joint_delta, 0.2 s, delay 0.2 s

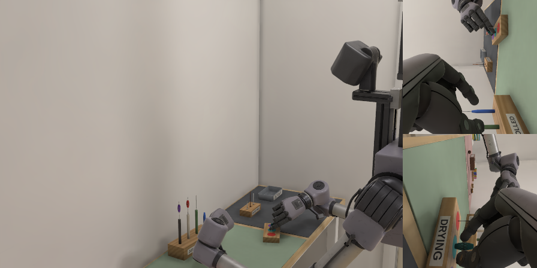R joints 13 26 82 -88 68 51, 556 -222 41, 74 31 -60, -21 95 24, 5, tips 15 31 125, 22 60 126, 5 44 68, -12 41 60, -27 39 55. L joints 28 6 79 -109 70 59, 625 73 112, 75 -37 -54, 25 93 -27, 10, tips 15 -29 125, 22 -64 126, 5 -44 74, -11 -40 66, -27 -38 59. Torso joints 433. Base. Camera -328 1512 882, 55 -80 -24, -82 -57 -2

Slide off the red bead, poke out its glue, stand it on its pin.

R504505509499502513503t500497499i500504499m500500506r500499505l500499504 L501497498496494500500t500501500i500500500m500500500r500500499l500500499 B500500500
